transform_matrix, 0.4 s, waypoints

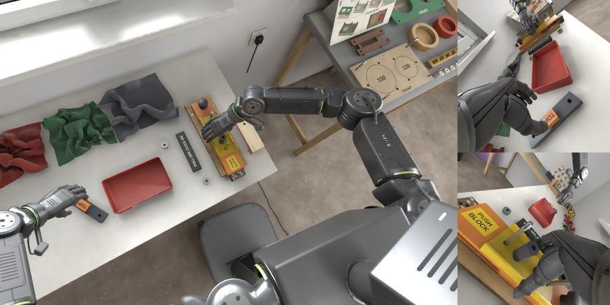R 489 44 65, 9 1 -100, -17 99 0, 81, tips 12 -9 104, 17 87 105, 3 87 105, -11 88 102, -23 87 86. L 409 529 82, 0 0 -100, -52 85 0, 44, tips 13 -11 104, 18 -68 105, 3 -67 105, -10 -68 102, -23 -70 92. Base. Camera 244 231 866, 20 -23 -95, -36 -92 15
right matrix: -0.982 -0.170 0.087 0.489 -0.169 0.985 0.015 0.044 -0.088 0.000 -0.996 0.065; gripper: 0.081; thumb: 0.012 -0.009 0.104; index: 0.017 0.087 0.105; middle: 0.003 0.087 0.105; ring: -0.011 0.088 0.102; little: -0.023 0.087 0.086
left matrix: -0.851 -0.525 -0.002 0.409 -0.525 0.851 0.004 0.529 0.000 0.004 -1.000 0.082; gripper: 0.044; thumb: 0.013 -0.011 0.104; index: 0.018 -0.068 0.105; middle: 0.003 -0.067 0.105; ring: -0.010 -0.068 0.102; little: -0.023 -0.070 0.092
base: 0.000 0.000 0.000

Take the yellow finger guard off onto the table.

right matrix: -0.982 -0.169 0.087 0.490 -0.169 0.986 0.015 0.044 -0.088 0.000 -0.996 0.064; thumb: 0.012 -0.005 0.104; index: 0.017 0.084 0.105; middle: 0.003 0.085 0.105; ring: -0.011 0.086 0.102; little: -0.023 0.085 0.087
left matrix: -0.851 -0.525 -0.001 0.409 -0.525 0.851 0.004 0.530 -0.001 0.004 -1.000 0.081; thumb: 0.013 -0.010 0.104; index: 0.018 -0.067 0.105; ring: -0.011 -0.067 0.102; little: -0.023 -0.069 0.092
